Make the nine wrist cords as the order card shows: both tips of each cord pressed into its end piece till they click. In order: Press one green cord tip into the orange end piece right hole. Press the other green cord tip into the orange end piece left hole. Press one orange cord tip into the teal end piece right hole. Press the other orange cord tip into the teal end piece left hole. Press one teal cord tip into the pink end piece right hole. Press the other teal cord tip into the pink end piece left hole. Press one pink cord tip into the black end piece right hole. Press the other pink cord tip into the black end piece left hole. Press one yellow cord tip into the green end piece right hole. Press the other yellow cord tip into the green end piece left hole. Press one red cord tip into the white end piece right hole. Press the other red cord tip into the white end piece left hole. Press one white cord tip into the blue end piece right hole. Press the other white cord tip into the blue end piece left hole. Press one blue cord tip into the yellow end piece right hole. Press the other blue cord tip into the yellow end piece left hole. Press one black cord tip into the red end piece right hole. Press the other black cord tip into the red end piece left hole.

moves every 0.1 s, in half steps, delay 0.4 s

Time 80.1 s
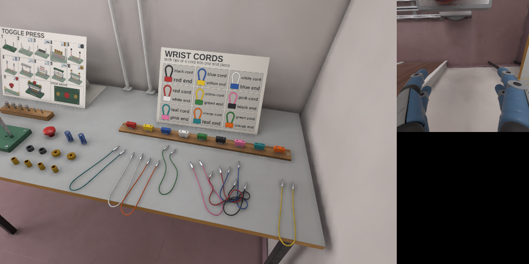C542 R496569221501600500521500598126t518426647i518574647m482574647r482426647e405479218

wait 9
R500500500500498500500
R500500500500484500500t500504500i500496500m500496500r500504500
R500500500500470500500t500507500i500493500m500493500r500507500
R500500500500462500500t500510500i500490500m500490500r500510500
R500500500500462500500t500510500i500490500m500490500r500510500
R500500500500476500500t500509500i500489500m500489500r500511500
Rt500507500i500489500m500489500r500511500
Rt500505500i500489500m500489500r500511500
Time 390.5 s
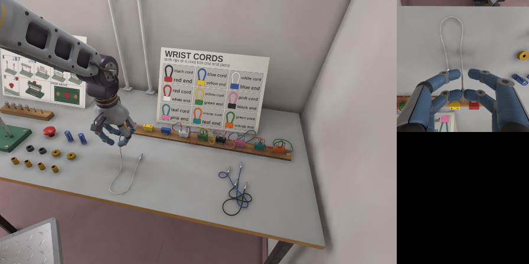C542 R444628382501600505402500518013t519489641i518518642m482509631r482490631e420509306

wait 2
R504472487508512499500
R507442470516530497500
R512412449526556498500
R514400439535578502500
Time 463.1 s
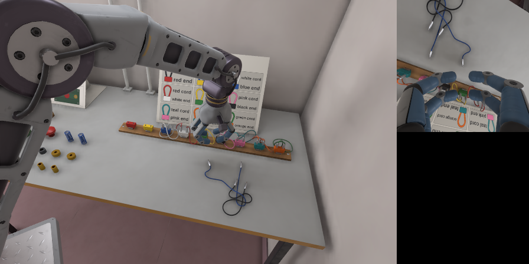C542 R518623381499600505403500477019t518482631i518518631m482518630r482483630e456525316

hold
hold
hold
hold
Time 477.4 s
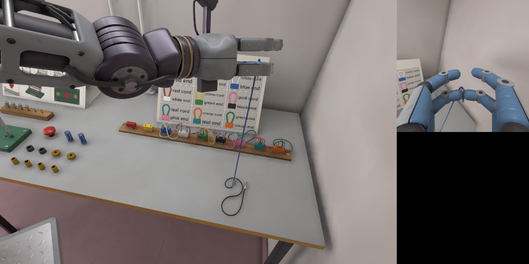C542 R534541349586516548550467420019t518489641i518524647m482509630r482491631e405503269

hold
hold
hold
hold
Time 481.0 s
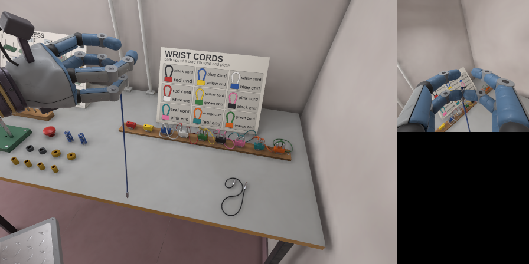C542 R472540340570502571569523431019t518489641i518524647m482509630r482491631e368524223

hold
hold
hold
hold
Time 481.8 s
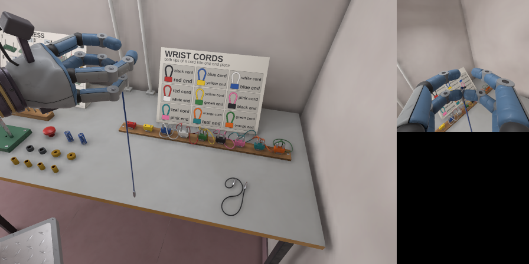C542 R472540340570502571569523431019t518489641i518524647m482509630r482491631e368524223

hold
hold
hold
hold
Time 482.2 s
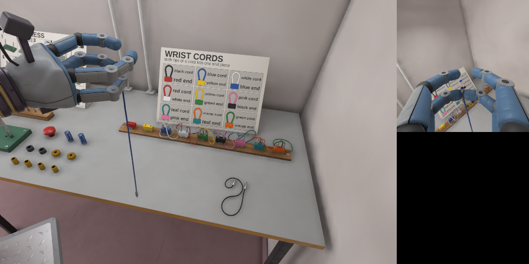C542 R472540340570502571569523431019t518489641i518524647m482509630r482491631e368524223

hold
hold
hold
hold
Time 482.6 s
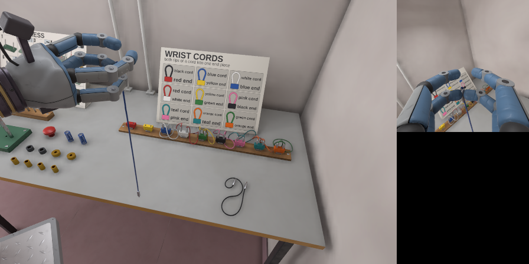C542 R472540340570502571569523431019t518489641i518524647m482509630r482491631e368524223

hold
hold
hold
hold
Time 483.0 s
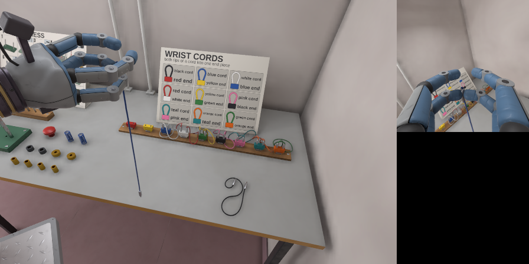C542 R472540340570502571569523431019t518489641i518524647m482509630r482491631e368524223

hold
hold
hold
hold
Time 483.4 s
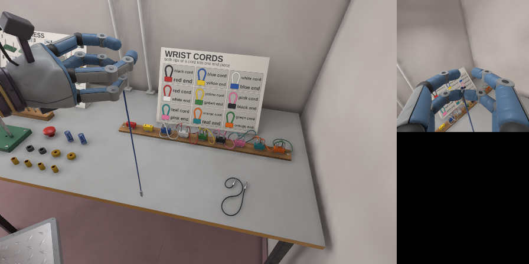C542 R472540340570502571569523431019t518489641i518524647m482509630r482491631e368524223

hold
hold
hold
hold
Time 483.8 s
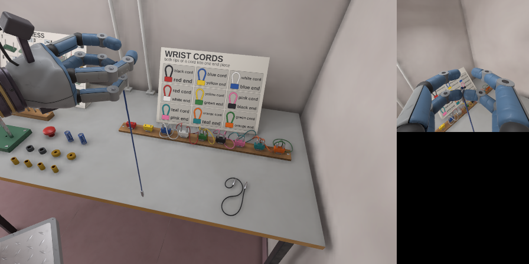C542 R472540340570502571569523431019t518489641i518524647m482509630r482491631e368524223

hold
hold
hold
R498502502
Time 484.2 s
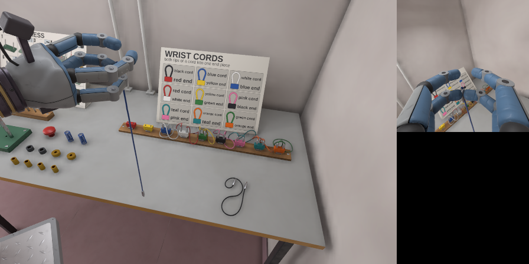C542 R472540340570502571569523431019t518489641i518524647m482509630r482491631e368524223

R498508511498498502500
R498520523497496505500
R499538543491492508500
R499556563486488511500
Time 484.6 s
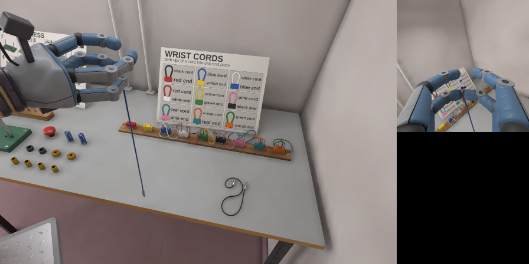C542 R472540340570502571569523431019t518489641i518524647m482509630r482491631e368524223

R497564588482484513500
R495566602482482513500
R495562614486482511500
R494552621493486505500
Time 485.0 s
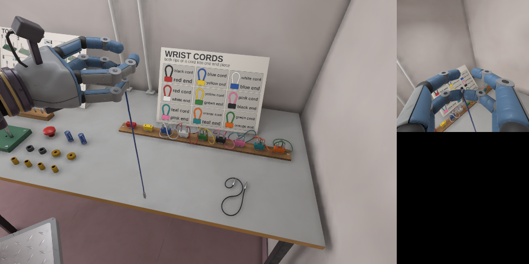C542 R472544344568506573570523432019t518489641i518524647m482509630r482491631e373521225

R493546625502492500500
R491540627511496494500
R491538627518500489500
R493538627520504484500
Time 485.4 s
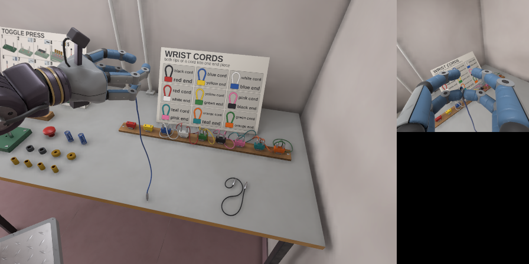C542 R471557364559521578575522438019t518489641i518524647m482509630r482491631e389510239

R493538627521508482500
R494538629523510482500
R493544627525512480500
R493556615525514478500
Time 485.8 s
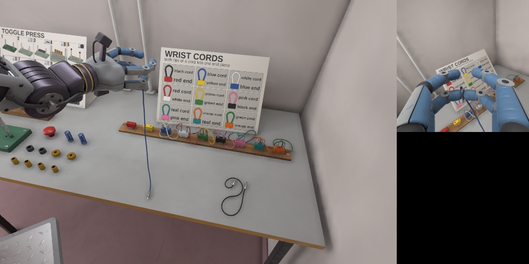C542 R470565390557515581578523441019t518489641i518524647m482509630r482491631e406503266

R494586574516516477500
R498614533505516481500
R501630506493512485500
R500632500486506492500
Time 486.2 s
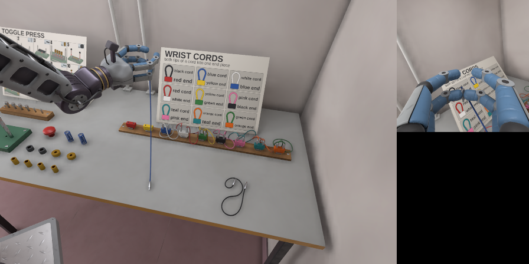C542 R469573415563496578576522439019t518489641i518524647m482509630r482491630e415508302

R499632496481502497500
R495628493478500502500
R487612484476500502500
R480590477478498504500
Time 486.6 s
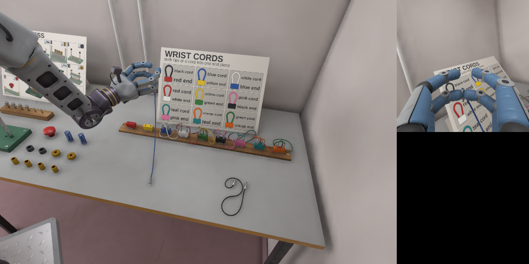C542 R468593425569483571573515433019t518489641i518524647m482509630r482491630e418523333

R480560477484496503500
R483536483490496502500
R490514490494498501500
hold
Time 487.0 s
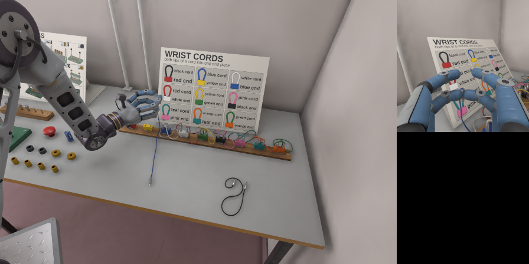C542 R467619424569493572572505431019t518489641i518524647m482509630r482491630e419535347

hold
hold
hold
hold
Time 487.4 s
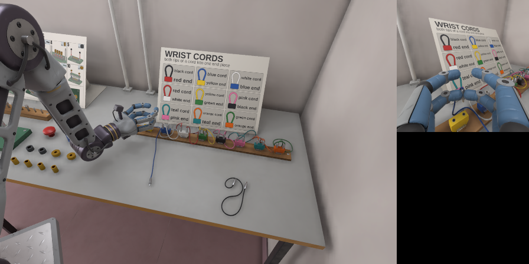C542 R463628420568500574574500432019t518489641i518524647m482509630r482491630e418537349

hold
hold
hold
R497512496
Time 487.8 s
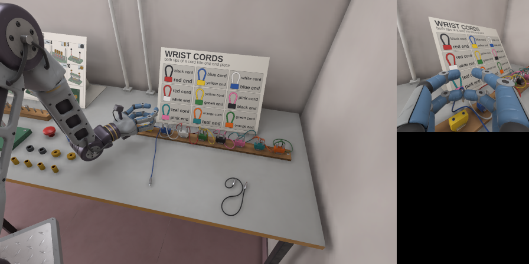C542 R463628420568500574574500432019t518489641i518524647m482509630r482491630e418537349

R495524495
R497528496502500500500
R500522500
R500520500
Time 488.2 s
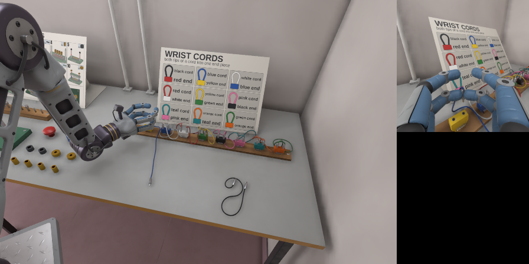C542 R463628420568500574574500432019t518489641i518524647m482509630r482491630e418537349

R500518500
R500516500
R500512500
R500510500
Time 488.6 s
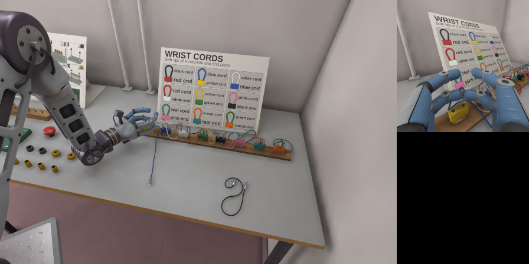C542 R463633420568500574574500432019t518489641i518524647m482509630r482491630e418541352

hold
hold
hold
R500510500
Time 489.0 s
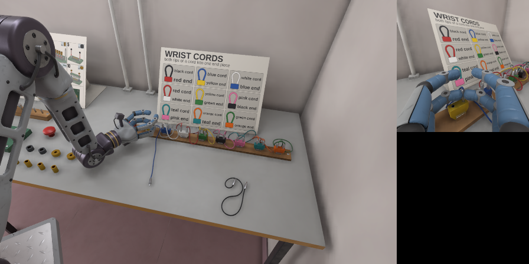C542 R463636420568499574574500432019t518489641i518524647m482509630r482491630e418543355

R500516500
R500518500
R500518500
hold
R500510500
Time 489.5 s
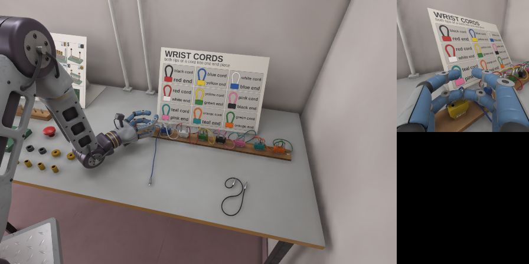C542 R463636420568499574574500432019t518489641i518524647m482509630r482491630e419544355

hold
hold
R500504500m500483490r500517489
R500500500m500499500r500501500
R500498500t500499500i500501500m500500501r500500501
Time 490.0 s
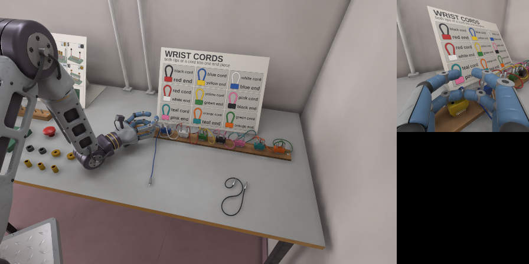C542 R463637420568499574574500432019t518489641i518524647m482509630r482492630e419545356

Rm500501500r500499500
Rt500498500i500502501
Rt500498499i500503500m500501499r500498499
R500498498t500495498i500509502m500506500r500494500
R495498495t500496494i500516501m500509500r500490500
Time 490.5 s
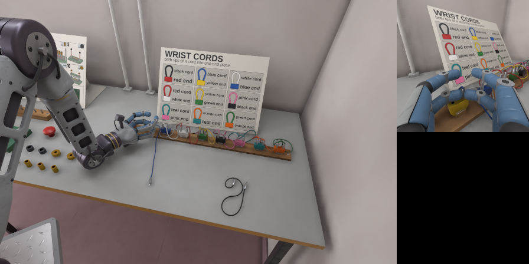C542 R462637419568500574574500432019t518489641i518524647m482509631r482491631e418545355

R487496486t500496493i500517500r500493500
R480494479t500497493i500514499m500503500
R478488475498500500500t500499495i500508498
R480484475496498501500r500501500
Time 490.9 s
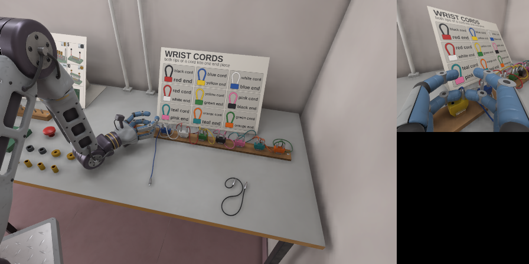C542 R462637419568500574574500432029t518485640i518530648m482513630r482488631e418545355

R483472470493496505500i500501499
R488460464488494510500
R498446462479490518500i500498500
R510442464474488525500
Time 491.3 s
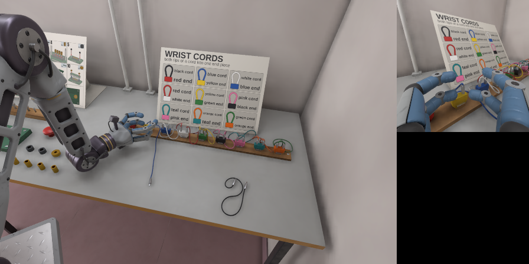C542 R459635415568500574574500432047t518482631i518545647m482518631r482482630e416543354

R518440464470486525500i500497498
R520444464470486523500i500497497
R523452456469486520500i500497496
R522460450467486518500i500498496
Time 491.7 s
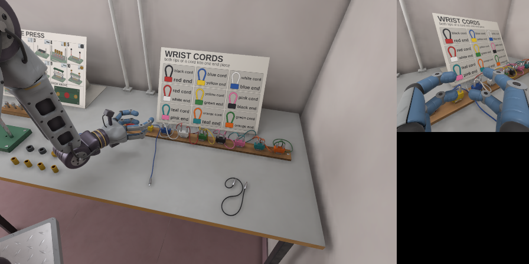C542 R457627408563514577577499437047t518482631i518545647m482517630r482483630e415530342

R521474444462484517500i500498496
R518484440460482515500i500498496
R518496438455478510500i500497496
R516502438453476508500i500497496
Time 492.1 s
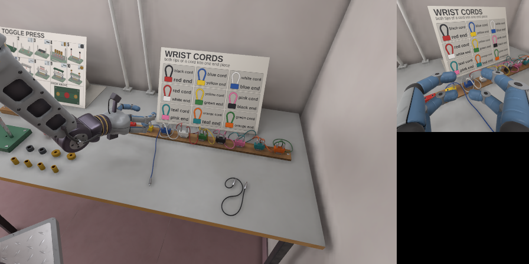C542 R461617400552539576583499444042t518482631i518541643m482517630r482483630e418511312

R516510438454484516500i500497497
R516514438456494526500i500498497
R514514439451488523500i500498496
R514516441444474516500i500498496
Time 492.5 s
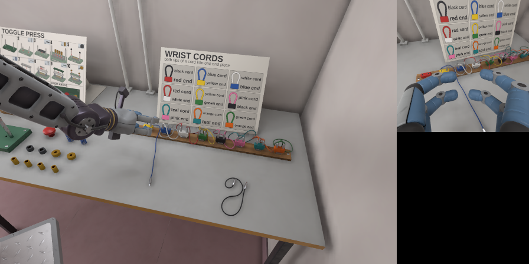C542 R464615388538563568590492458039t518482631i518538638m482517630r482483630e416505290

R514518441439468512500i500497496
R515518443438472517500
R514516449442476518500i500497498
R511516458448480519500
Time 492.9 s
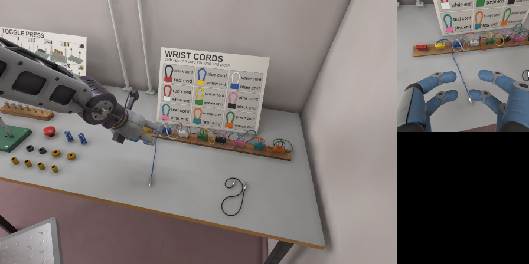C542 R467618375522586546595492470036t518482631i518534634m482517630r482483630e416504284

R507512470460486515500i500497500
R503508483473490509500i500497500
R501504492487494504500i500497500
Ri500497500
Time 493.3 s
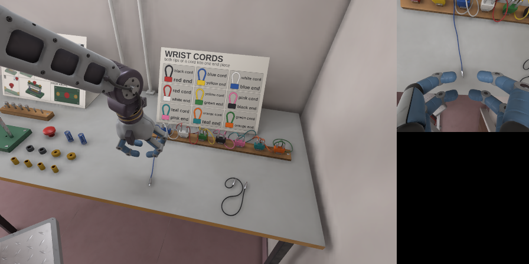C542 R469622363506599511600495492033t518482631i518531631m482517631r482483630e421505290

R500502500i500497500
Ri500497500
Ri500497500
Ri500497500
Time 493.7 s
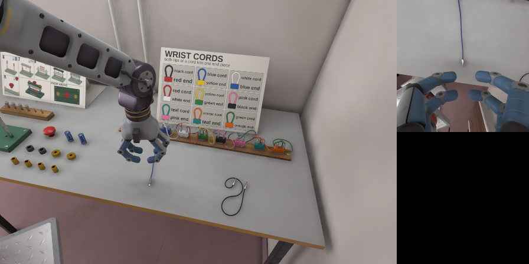C542 R470623359500600495600500499030t518482631i518528631m482517631r482483630e426507297

Ri500496500
hold
Ri500497500
R500508502i500497500
R499520506504500497500i500497500
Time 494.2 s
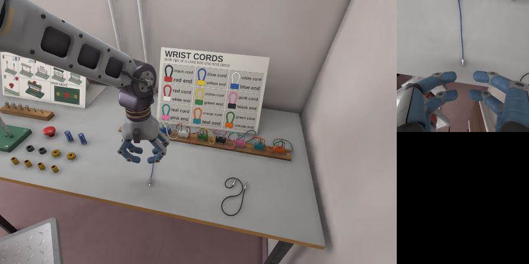C542 R470623359500600495600500499026t518482631i518524631m482517631r482483630e426508297

R500546512505500495500i500497500
R500572522509498494500
R500594526506498497500i500498500
R500602524498498500500
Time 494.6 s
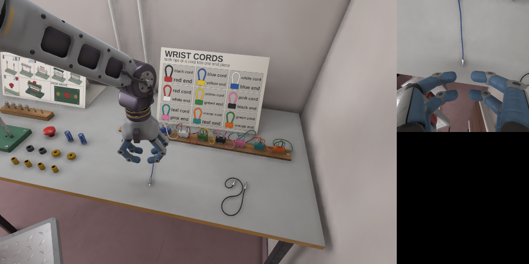C542 R470624359500600495600500499022t518482631i518521630m482517631r482483630e426508297

R501590518494498503500
R502564510494500503500
R500538502496500503500
R500530500
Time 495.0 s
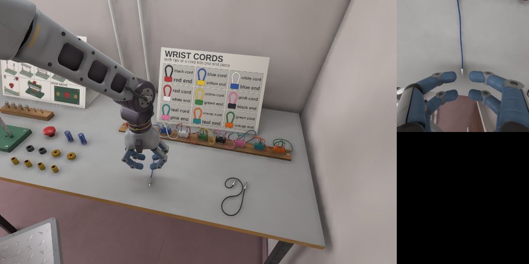C542 R470637363503600499600497499019t518482631i518518630m482517631r482483630e430511305

R500524500
R500522500
R500516500
hold
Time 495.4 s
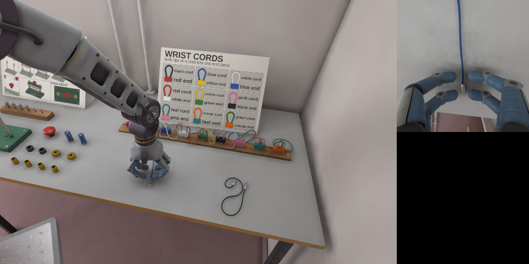C542 R470651365500600495600500500018t518482631i518517630m482517631r482483630e437517316

hold
Rt500500502i500501502
hold
Ri500500502m500498500r500502500
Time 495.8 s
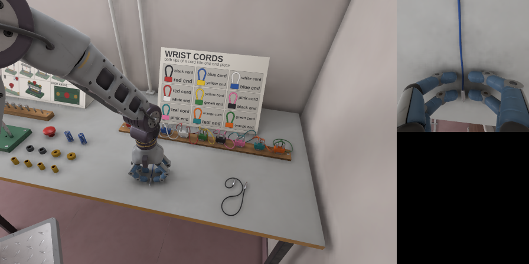C542 R470655365500600495600500500018t518483629i518517629m482517631r482483630e438519318

Rt500504501i500496501m500495500r500505500
hold
Rm500495500r500505500
Rt500502501i500497501m500495500r500505500
Ri500497501m500495500r500505500
Rt500502502i500497502m500495500r500505500
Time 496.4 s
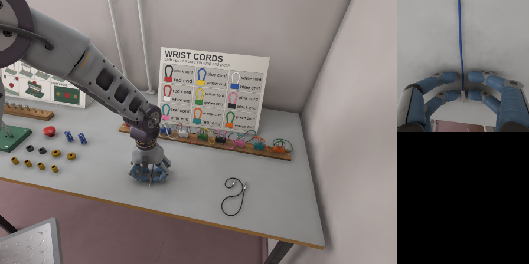C542 R470655365500600496600500500016t518484629i518516629m482516631r482485630e438518318

Rt500503502i500497502m500501500r500499500
Ri500497502m500501500r500499500
Rt500503501i500496501
Rt500503501i500496501
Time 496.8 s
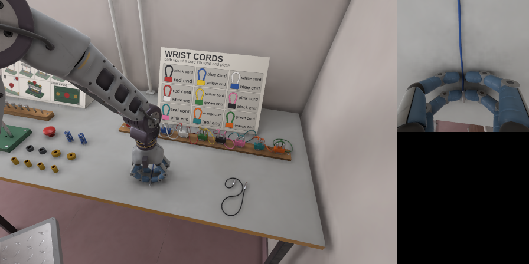C542 R470655365500600496600500500008t518488629i518512629m482510631r482490631e438518318

Rt500503501i500496501
hold
Rt500503501i500496501
hold
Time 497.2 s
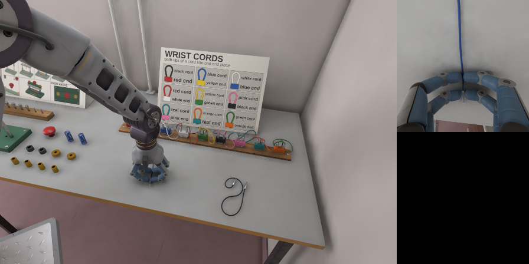C542 R470655365500600496600500500001t518491629i518508629m482511631r482489631e438518318

Rt500499501i500501501m500499500r500501500
Rt500501499i500497499m500496498r500504498
Rt500503498i500494497m500492496r500508496
R500508498m500493496r500507496
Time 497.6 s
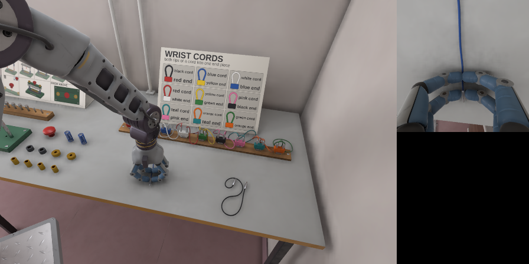C542 R470655365500600496600500500000t518493630i518506630m482511631r482489631e438518318

R500504498t500502499i500495498m500495497r500505497
R500498498
R500492498
R500488500t500503499i500494498m500494497r500506497
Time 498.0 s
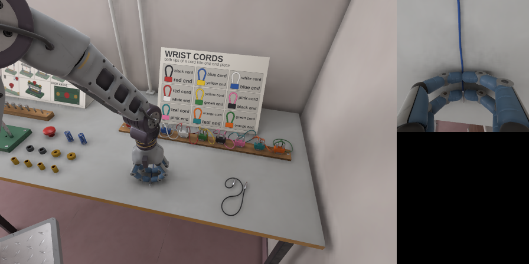C542 R470655365500600496600500500000t518493629i518506629m482509630r482491630e438518318

hold
hold
Rt500504498
hold
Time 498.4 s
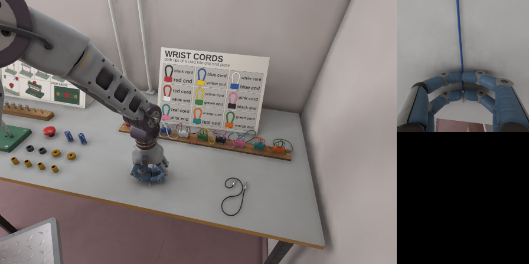C542 R470654365500600495600500500000t518493630i518506630m482509630r482491630e438518318

hold
R500490500t500507495i500489493m500489494r500511494
R500482500t500508495m500488493r500512493
R500474500i500488492m500487493r500513493
R500472500t500509494i500487491m500487492r500514492
R500468500i500486491m500486492
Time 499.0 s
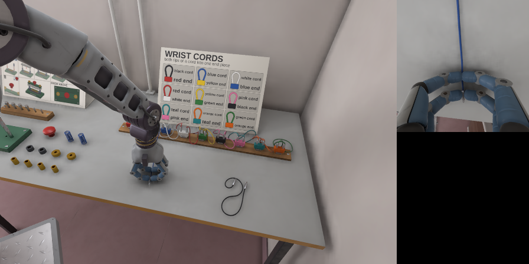C542 R470653365500600495600500500000t518493631i518505630m482509630r482491630e438518317

R500466500t500510493i500486490m500485490r500515490
R500466500i500485490m500484490r500516490
R500466500t500511492i500484489m500483489r500517489
R500466500i500483488
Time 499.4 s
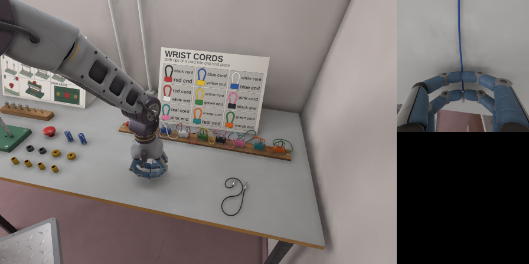C542 R470648365500600495600500500000t518493630i518505630m482509630r482491630e436516315

R500466500t500512492m500482488r500518488
R500468502t500512491i500482487m500481487r500519487
R500468500t500513491
R500470500t500513490i500481485m500480486r500520485
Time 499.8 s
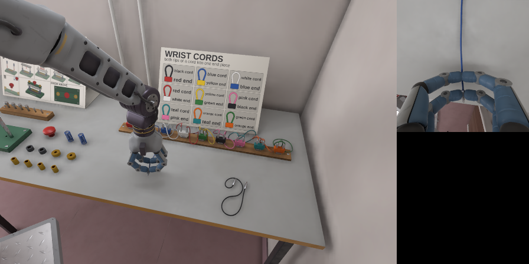C542 R470641365500600495600500500000t518493630i518505630m482509630r482491630e433514311

R500472500t500514490i500480485m500479486r500521485
R500476502t500514489i500479484m500478485r500522484
R500480500t500515489m500478484
R500484500t500515488i500478482m500477483r500523483
